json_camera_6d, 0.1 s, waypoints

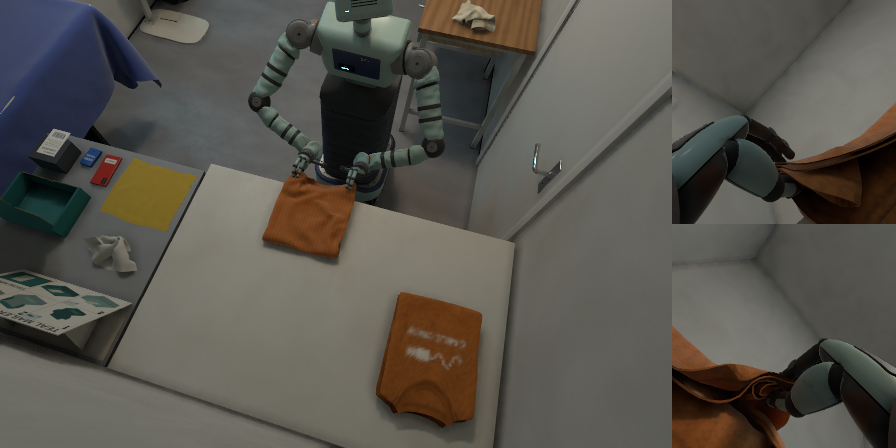R -148 -184 1488, -32 89 -34, -2 -36 -93, 0, tips 13 30 105, 17 43 106, 2 42 105. L 47 -135 1472, -32 89 -33, 1 36 93, 19, tips 13 -22 104, 18 -55 105, 4 -52 105. Base. Camera 1315, 1 -42 -91
{"right": {"position": [-0.148, -0.184, 1.488], "rotation": [0.948, 0.289, -0.134, -0.022, -0.361, -0.932], "gripper": 0.000, "thumb": [0.013, 0.030, 0.105], "index": [0.017, 0.043, 0.106], "middle": [0.002, 0.042, 0.105]}, "left": {"position": [0.047, -0.135, 1.472], "rotation": [-0.948, -0.293, 0.123, 0.012, 0.356, 0.935], "gripper": 0.019, "thumb": [0.013, -0.022, 0.104], "index": [0.018, -0.055, 0.105], "middle": [0.004, -0.052, 0.105]}, "base": [0.000, 0.000, 0.000]}

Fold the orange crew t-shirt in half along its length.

{"right": {"position": [-0.148, -0.184, 1.488], "rotation": [0.951, 0.281, -0.130, -0.021, -0.361, -0.932], "gripper": 0.000, "thumb": [0.016, 0.058, 0.092], "index": [0.016, 0.025, 0.097], "middle": [0.004, 0.035, 0.101]}, "left": {"position": [0.047, -0.134, 1.473], "rotation": [-0.948, -0.293, 0.125, 0.011, 0.361, 0.933], "gripper": 0.006, "thumb": [0.013, -0.029, 0.105], "index": [0.018, -0.049, 0.105], "middle": [0.004, -0.044, 0.105]}, "base": [-0.001, 0.000, 0.000]}
